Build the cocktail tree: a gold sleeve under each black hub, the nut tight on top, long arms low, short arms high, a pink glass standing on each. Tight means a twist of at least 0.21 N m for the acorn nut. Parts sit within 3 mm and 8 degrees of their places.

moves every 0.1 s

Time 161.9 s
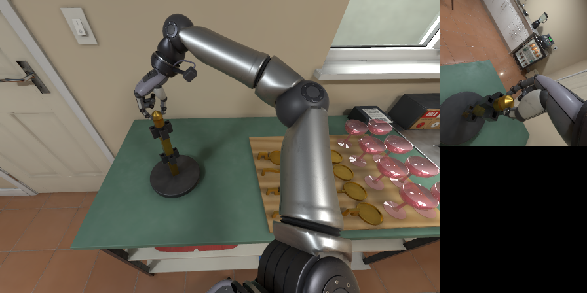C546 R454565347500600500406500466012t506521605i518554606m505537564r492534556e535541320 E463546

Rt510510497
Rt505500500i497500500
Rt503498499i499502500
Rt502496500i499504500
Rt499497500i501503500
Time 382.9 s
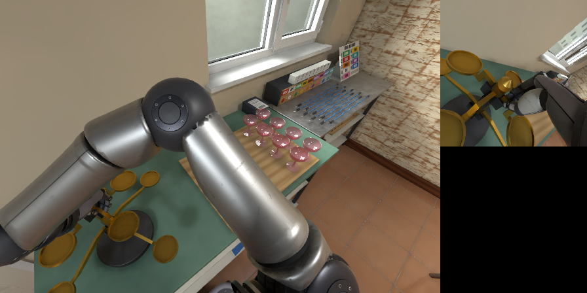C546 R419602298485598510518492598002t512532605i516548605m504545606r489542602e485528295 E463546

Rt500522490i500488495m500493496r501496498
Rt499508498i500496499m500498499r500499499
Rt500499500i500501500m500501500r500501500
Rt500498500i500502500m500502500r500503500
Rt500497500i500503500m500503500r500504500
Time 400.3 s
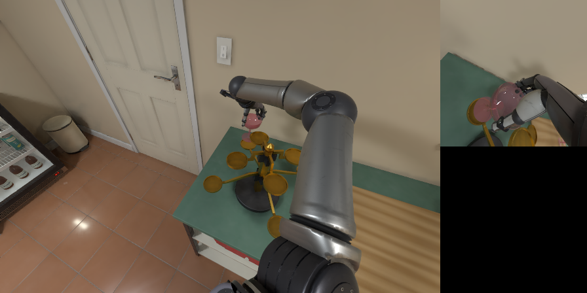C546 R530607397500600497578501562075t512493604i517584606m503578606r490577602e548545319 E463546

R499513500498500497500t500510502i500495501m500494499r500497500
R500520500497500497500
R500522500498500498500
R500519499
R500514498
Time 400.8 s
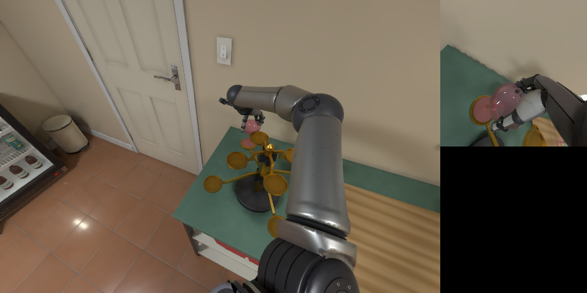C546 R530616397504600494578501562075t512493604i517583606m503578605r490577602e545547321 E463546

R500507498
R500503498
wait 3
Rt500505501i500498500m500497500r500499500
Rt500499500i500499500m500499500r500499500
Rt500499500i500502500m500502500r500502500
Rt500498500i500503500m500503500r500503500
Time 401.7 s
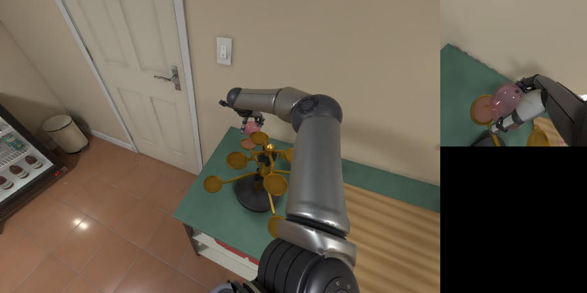C546 R530617397504600494578501562079t512490603i517584606m503579605r490577602e545548321 E463546

Rt500499499i500504499m500504500r500505500
Rt500495498i500508496m500512499r500512500
Rt498489494i500513492m500516496r500517496
Rt500493496i500511494
Rt501497498i500505497
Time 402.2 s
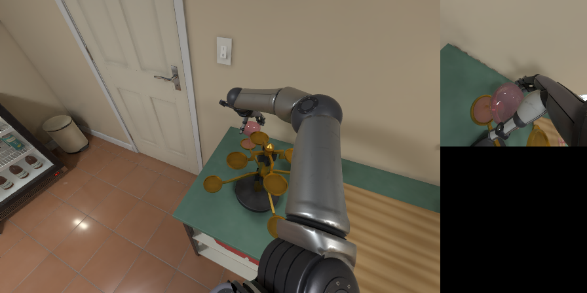C546 R530617397504600494578501562080t511481599i517596600m503595602r490594599e545548321 E463546

Rt502501500
Rt502501501i500499501r500501500
hold
hold
Rt499500500
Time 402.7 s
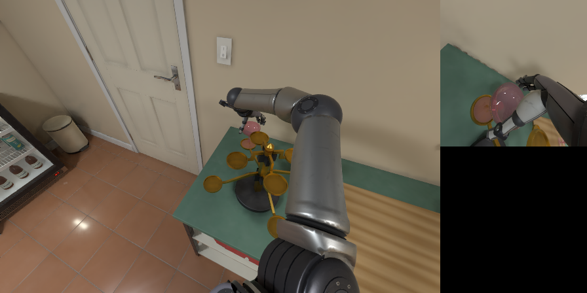C546 R530617397504600494578501562080t513482600i517597600m503597601r490597598e545548321 E463546

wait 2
R499486500
R500472501500499500500
R509462502500494500500e514491492
R521461503501488500500
R534468505501479501500
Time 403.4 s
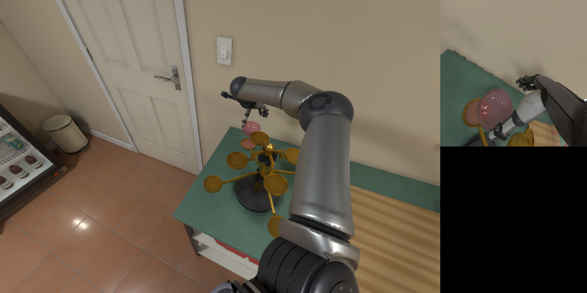C546 R533606398504600495574501567080t513482600i517597600m503597601r490597598e549545318 E463546

R541477505502472502500
R535488503502473502500
R523495500502479501500
R510499499501487500500
hold
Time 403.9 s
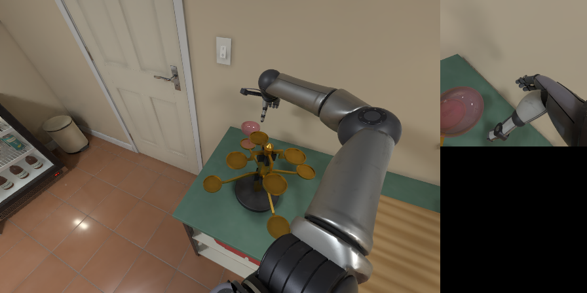C546 R545601400503600498547500588080t513482600i517597600m503597601r490597598e565549311 E463546

hold
hold
hold
B499499496
B496497484
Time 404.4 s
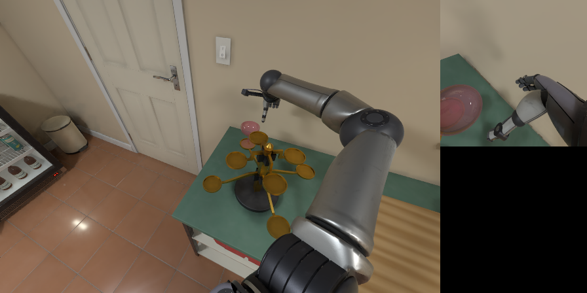C546 R546601400503600498546500589080t513482600i517597600m503597601r490597598e566549311 E463546

B491495467
B487493452
R503498497 B484491440
B482490434
B482490433
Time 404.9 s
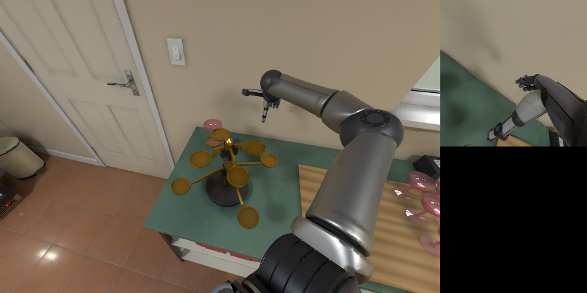C546 R546601400503600498546500589080t513482600i517597600m503597601r490597598e563550312 E463546

B483491438
B486493448
B490495462
B495497479
B498498489
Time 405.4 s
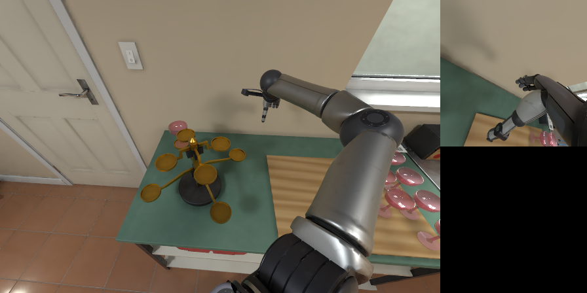C546 R546600400503600498546500589080t513482600i517597600m503597601r490597598e565550311 E463546

B498495484
B497490468
B495486452
B493483441
B492481435
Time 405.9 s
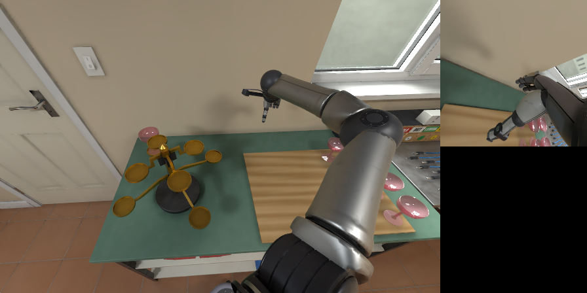C546 R546601400503600498546500589080t513482600i517597600m503597601r490597598e563550312 E463546

B492481434
B493482438
B494485448
B495489462
B497494479
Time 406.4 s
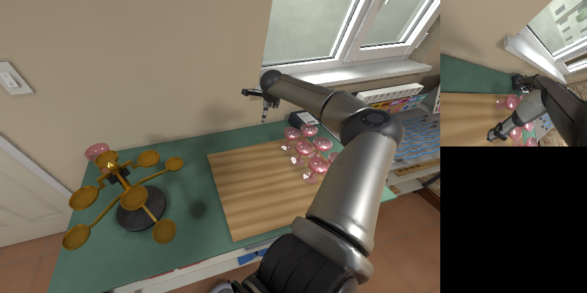C546 R546601400503600498546500589080t513482600i517597600m503597601r490597598e564549311 E463546

B500497489
B502495484
B503490468
B504484452
B504480441
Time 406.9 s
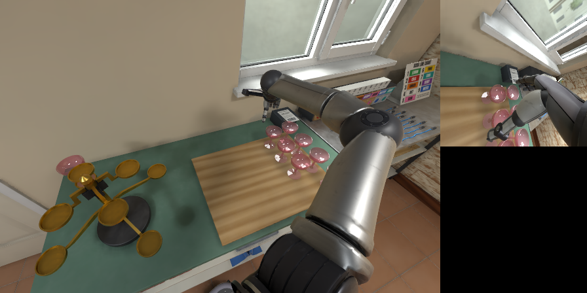C546 R546601400503600498546500589080t513482600i517597600m503597601r490597598e564550311 E463546

B504478435
B505478434
B505479439
B504483448
B502488462
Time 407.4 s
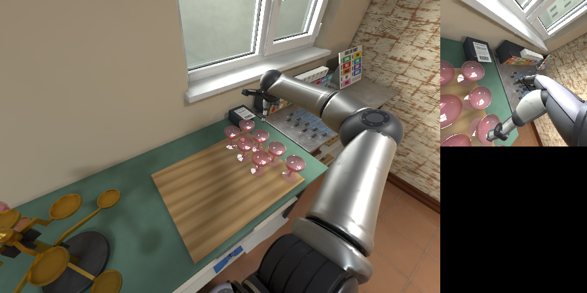C546 R546601399503600498546500589080t513482600i517597600m503597601r490597598e564549310 E463546

B501493479
hold
hold
hold
hold
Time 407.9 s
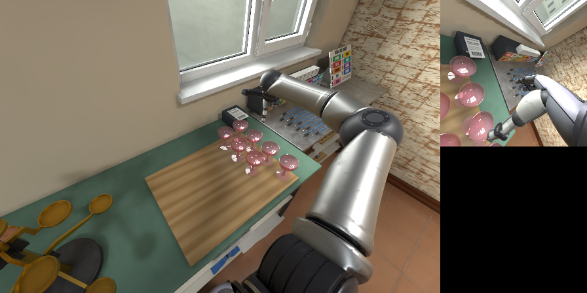C546 R546601400503600498546500589080t513482600i517597600m503597601r490597598e567549311 E463546

hold
hold
hold
hold
R505508492500498500500
R511518484500496500500e526530488
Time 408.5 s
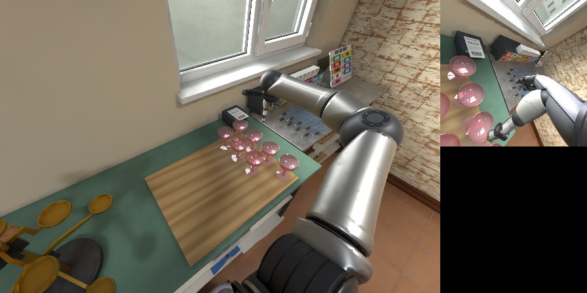C546 R547601399503600498545500589080t513482600i517597600m503597601r490597598e567550310 E463546

R516527477500494501500e537562482
R516530475501492501500e533590479
R516531473501491501500e523596474
R521534467501490501500e516586465
R530537459500488501500e517568451
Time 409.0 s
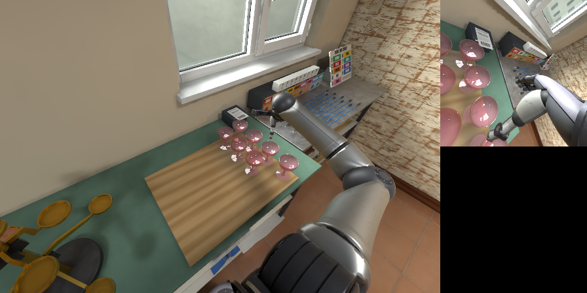C546 R553615388501600500534500594080t513482600i517596600m503597601r490597598e580584300 E463546

R538537453500487501500e516556442
R540534453500486501500e512546440
R533528461500489500500
R523522472500492500500
R512514485500495500500
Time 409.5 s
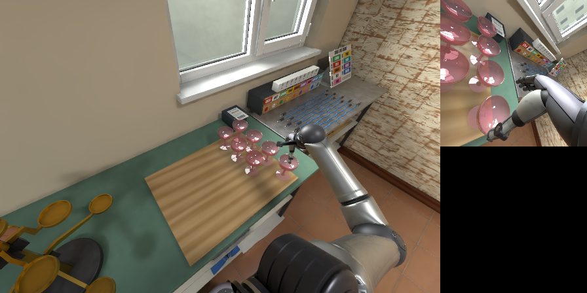C546 R568629371500600500516500599080t513482600i517596600m503597601r490597598e584603277 E463546

hold
R500502498
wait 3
R499499500
hold
R499500501
hold
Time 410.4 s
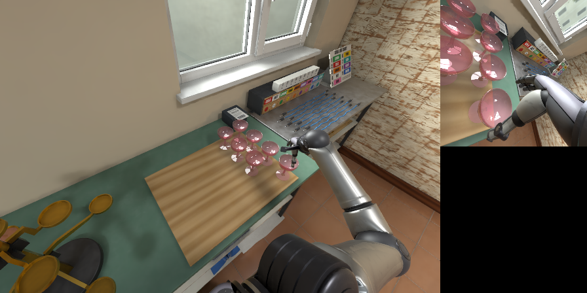C546 R570631369500600500514500599080t513482600i517596600m503597601r490597598e585604275 E463546

hold
hold
R498511501
R498523502
R498531502e496508497
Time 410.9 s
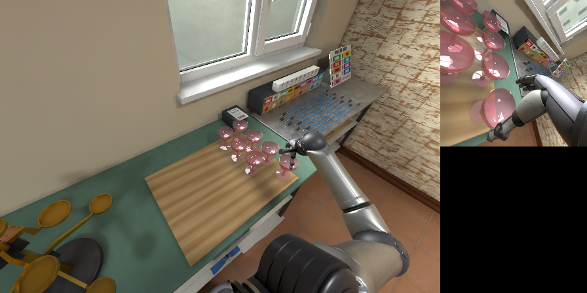C546 R570636370500600500514500599080t513482600i517596600m503597601r490597598e585605275 E463546

R499529501
R498518500
R499508499
hold
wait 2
Rt500505503i500493504m500495503r500494503
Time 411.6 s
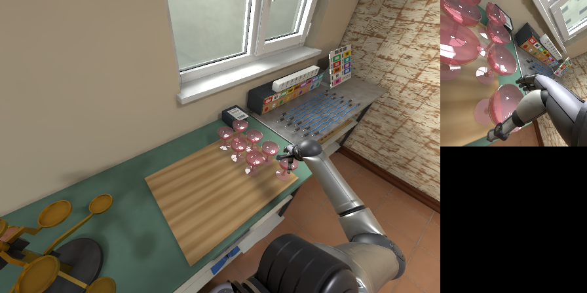C546 R569642370500600500514500599080t513482600i517596600m503597601r490597598e584607274 E463546

hold
Rt500507503i500492504m500495503
Rt500508503i500493503m500494502r500495502
R499500500m500494501r500496501
Ri500495501m500495501r500496501
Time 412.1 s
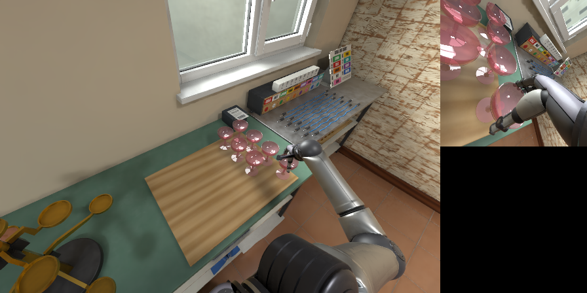C546 R569642370500600500514500599080t513490603i517587605m503589605r490589602e584607274 E463546

Rt500499500i500501500m500495500r500495500
Rm500495500r500495500
Rm500495500r500495500
Rm500495500r500495500
Rm500495500r500495500
Rm500495500r500495500
Rt500505502i500498501m500499500r500499500
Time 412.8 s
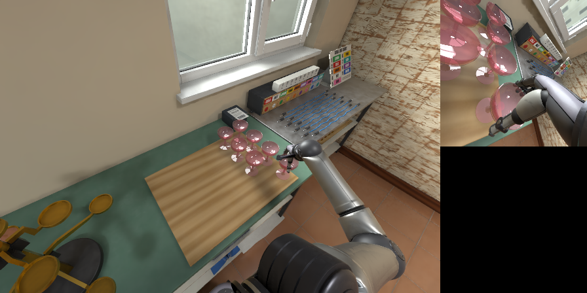C546 R569642370500600500514500599080t513488603i517587605m503580605r490579602e584607274 E463546

Rt500512503i500495501m500499500
Rt500517504i500492502m500497500
Ri500494502m500495500
Rt500516504i500493502m500492500r500498500
Ri500491502
Rt500514503
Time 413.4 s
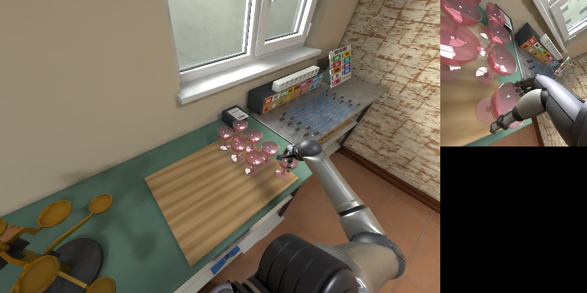C546 R569642370500600500514500599078t513491604i518584606m503581605r490578602e584607274 E463546

Rr500498500
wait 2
R498490499
R495479496500498499500
R483470488501491500500e503497495
R470468478500484500500e503499490
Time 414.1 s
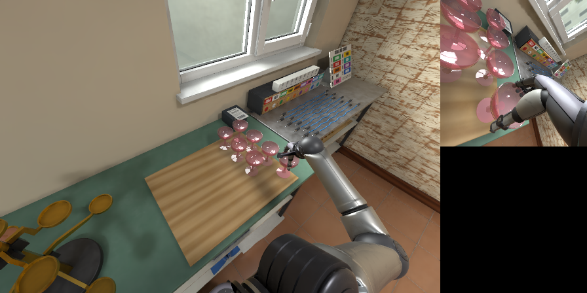C546 R568637369500600500511500599078t513492604i518584606m503581605r490578602e584606273 E463546

R456470470500477500500e503500488
R446472467500474500500e503498491
R439477468500472500500e503497496
R435479470500472500500t498513503m501492500r500497500e502495504
R432482473499472500500e501493513
